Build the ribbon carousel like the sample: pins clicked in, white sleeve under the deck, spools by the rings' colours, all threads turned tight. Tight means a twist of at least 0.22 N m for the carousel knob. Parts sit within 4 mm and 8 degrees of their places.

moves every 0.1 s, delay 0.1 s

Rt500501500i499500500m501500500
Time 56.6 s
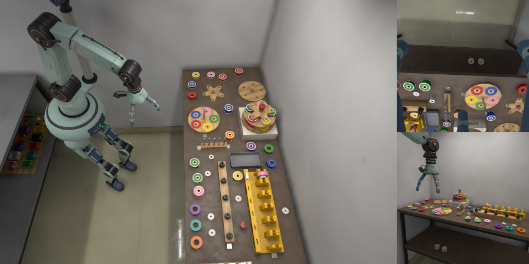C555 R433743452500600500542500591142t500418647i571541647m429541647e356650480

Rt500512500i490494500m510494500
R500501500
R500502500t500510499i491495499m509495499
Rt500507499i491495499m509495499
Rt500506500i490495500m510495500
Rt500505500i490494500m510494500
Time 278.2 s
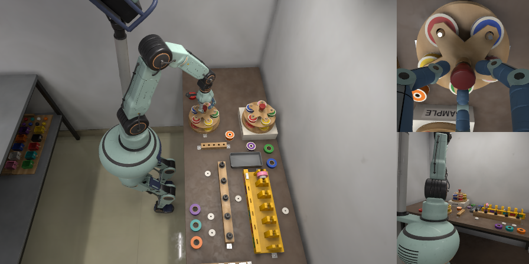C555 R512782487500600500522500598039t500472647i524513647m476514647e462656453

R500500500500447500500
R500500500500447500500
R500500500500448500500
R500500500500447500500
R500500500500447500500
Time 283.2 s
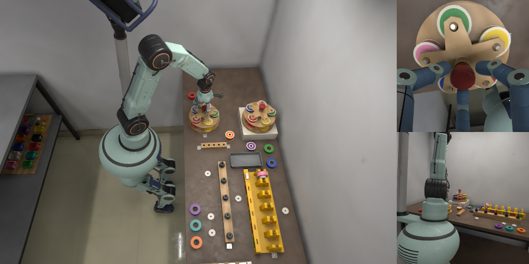C555 R512782486501600500440500420039t500473647i524514647m476514647e462656453

R500501501500468500500
R500500500500455500500
R500500500500449501500t500499500
R500500500500449501500
R500500500500449500500
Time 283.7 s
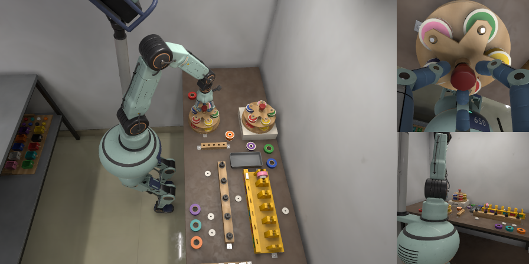C555 R512783487500600499516499401039t500472647i524514647m476514647e463656453

R500500500500449500500
R500500500500449500500
R500500500500449500500
R500500500500448501500
R500500500500449501500
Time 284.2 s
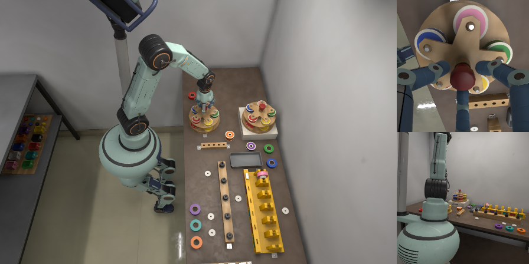C555 R512783487500600499591499458039t500472647i524514647m476514647e462656453

R500500500500449500500
R500500500500449500500
R500500500500448501500
R500500500500448501500
R500500500500449500500
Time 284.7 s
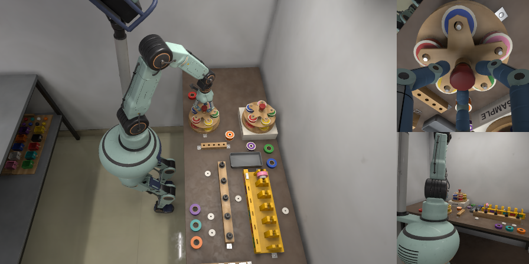C555 R512783487500600499585500553039t500472647i524514647m476514647e462656453

R500500500500449500500
R500500500500448500500
R500500500500449501500
R500500500500449501500
R500500500500448500500
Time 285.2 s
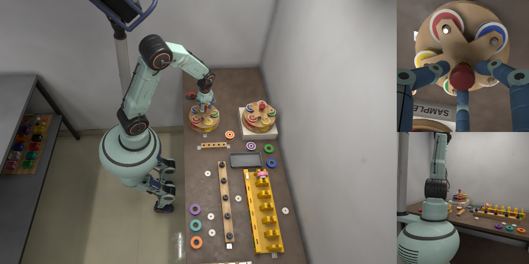C555 R512783487500600500505500600039t500472647i524514647m476514647e463656453

R500500500500447500500
R500500500500448500500
R500500500500449500500
R500500500500449500500
R500500500500448500500
